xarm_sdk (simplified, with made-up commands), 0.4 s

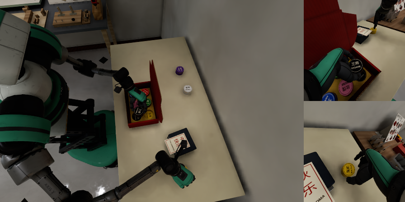R 612 -418 73, 12 9 -99, 61 -79 0, 44, tips 15 6 124, 15 88 126, 7 43 74, -10 40 66, -21 39 59. L 444 -68 95, -20 -44 -87, -92 38 1, 31, tips 15 -17 124, 15 -82 125, 6 -45 63, -11 -43 56, -22 -42 51. Base. Camera 455 -387 854, 9 43 -90, 98 -19 1
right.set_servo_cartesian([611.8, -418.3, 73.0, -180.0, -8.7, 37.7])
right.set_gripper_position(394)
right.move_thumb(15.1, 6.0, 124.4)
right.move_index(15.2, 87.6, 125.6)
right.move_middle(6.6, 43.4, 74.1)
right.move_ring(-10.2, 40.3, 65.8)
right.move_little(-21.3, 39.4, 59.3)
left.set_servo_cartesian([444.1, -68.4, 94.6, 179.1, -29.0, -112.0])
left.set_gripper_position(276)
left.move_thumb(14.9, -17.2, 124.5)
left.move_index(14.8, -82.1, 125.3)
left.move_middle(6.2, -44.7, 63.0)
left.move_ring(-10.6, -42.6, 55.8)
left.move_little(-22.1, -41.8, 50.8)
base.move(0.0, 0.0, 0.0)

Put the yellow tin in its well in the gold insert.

right.set_servo_cartesian([612.7, -416.1, 61.1, -180.0, -8.7, 37.8])
right.set_gripper_position(395)
right.move_thumb(15.0, 6.5, 124.4)
right.move_index(15.2, 87.2, 125.6)
right.move_middle(6.6, 43.4, 73.7)
right.move_ring(-10.3, 40.2, 65.8)
right.move_little(-21.7, 39.7, 59.2)
left.set_servo_cartesian([433.4, -69.2, 84.0, 179.1, -29.1, -111.9])
left.set_gripper_position(142)
left.move_thumb(15.9, -31.9, 122.3)
left.move_index(16.0, -67.5, 123.7)
left.move_ring(-10.8, -42.8, 55.5)
left.move_little(-21.7, -41.8, 50.7)
base.move(0.0, 0.1, 0.0)
